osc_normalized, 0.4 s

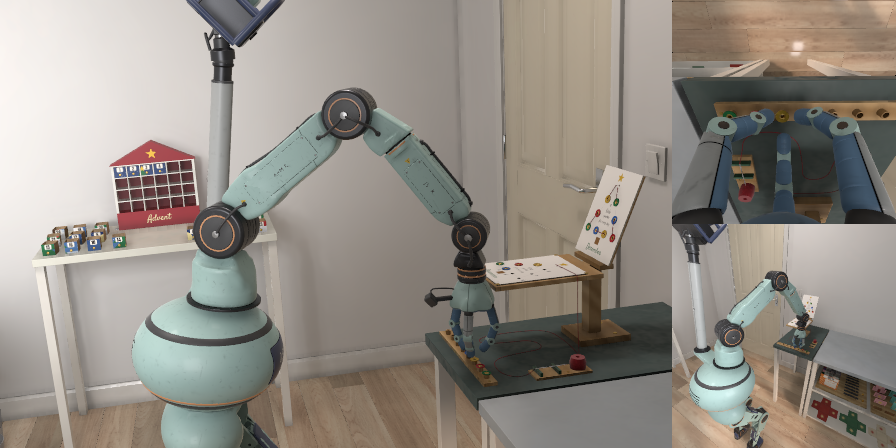R 485 -126 848, -1 1 -100, 35 94 0, 28, tips 0 -22 147, 19 11 147, -19 11 147. Base. Camera 228 -1695 1517, -1 97 -24, 100 -1 -7

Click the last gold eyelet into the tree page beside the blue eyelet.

[0.010, 0.002, -0.086, -0.008, 0.000, 0.000, 0.61, 0.000, 0.000, 0.000, 0.000, 0.000, 0.000, 0.000, 0.000, 0.000, 0.000, 0.000, 0.000]
